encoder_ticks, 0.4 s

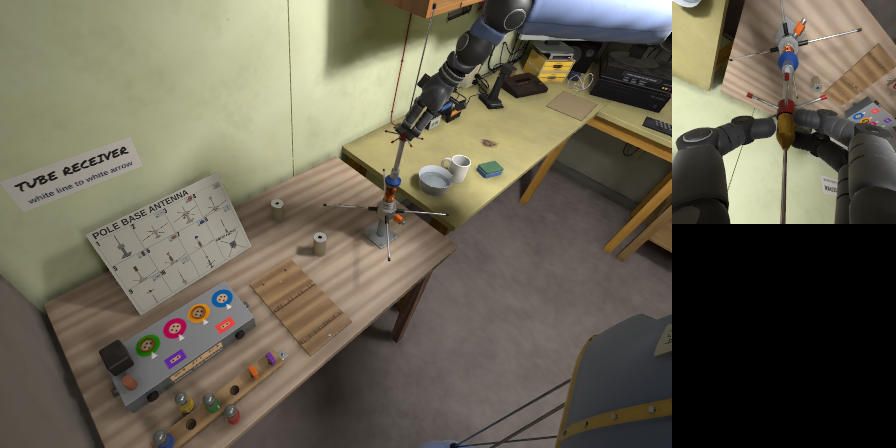R joints 124 71 -117 117 -69 -1 28, 738 -464 1278, 40 11 -91, -28 96 -1, 17, tips 0 -21 158, 15 19 159, -15 18 160. Torso joints 891. Base. Camera 421 382 1837, 35 -57 -74, -82 -57 6
3456,2861,718,3376,1265,2039,2367,17,0,-21,158,15,19,159,-15,18,160,891,0,0,2048

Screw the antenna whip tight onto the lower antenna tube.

3467,2863,728,3377,1247,2055,2360,43,0,-34,160,15,33,161,-15,31,160,891,0,0,2048
